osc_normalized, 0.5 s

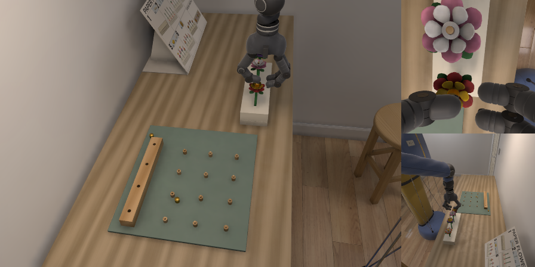R 621 -287 149, 0 0 -100, -97 -22 0, 15, tips 0 -19 156, 15 19 160, -15 19 160. Base. Camera 427 575 817, 31 -63 -71, -92 -38 -6

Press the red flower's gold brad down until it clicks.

[0.009, -0.003, -0.033, 0.000, 0.000, 0.000, 0.75, 0.000, -0.014, 0.021, 0.000, 0.000, 0.000, 0.000, 0.000, 0.000, 0.000, 0.000, 0.000]
